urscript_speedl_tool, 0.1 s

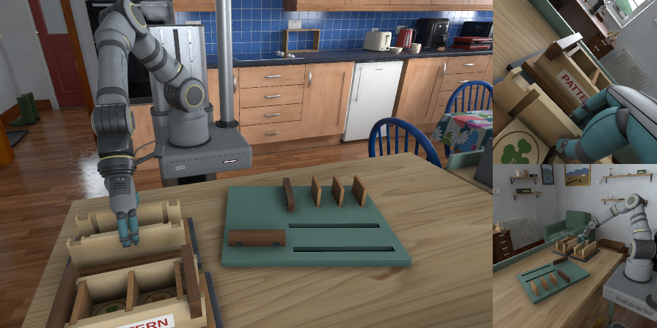R -210 364 432, -1 100 -3, 27 -3 -96, 14, tips 12 24 104, 17 50 106, 4 51 106. Base. Camera 444, 0 45 89, 100 0 0

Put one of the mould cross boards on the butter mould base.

speedl(in_tool([0.070, -0.011, -0.135, 0.00, 0.00, -0.09]), a=5)
rq_move(157)
set_thumb([0.000, 0.000, 0.000])
set_index([0.000, 0.013, 0.000])
set_middle([0.000, 0.013, 0.000])
set_base([0.000, 0.000, 0.00])
